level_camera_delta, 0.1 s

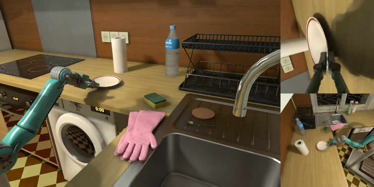R -261 411 1046, 46 52 72, -28 85 -44, 2. Camera 437, -2 41 91, 100 4 0

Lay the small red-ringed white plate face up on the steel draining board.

R501493500501500500498
